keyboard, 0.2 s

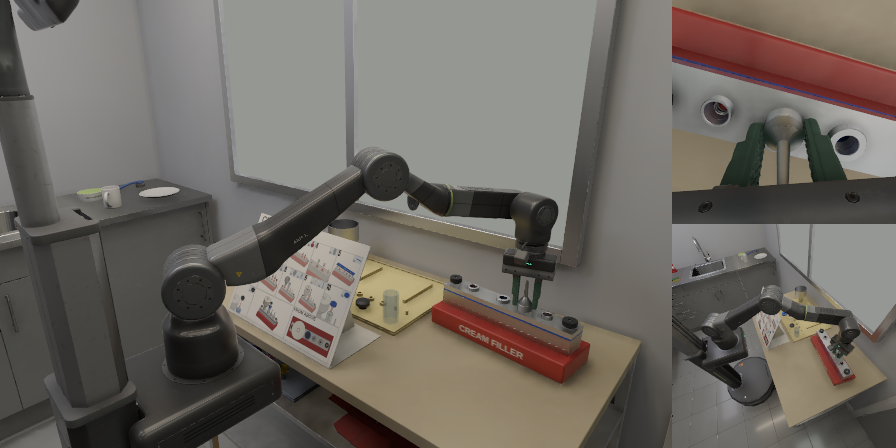R 438 535 990, 1 100 0, -87 1 50, 32. Base. Camera 665, -1 32 95, 100 2 0

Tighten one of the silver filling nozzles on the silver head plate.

> d1 e1 x32
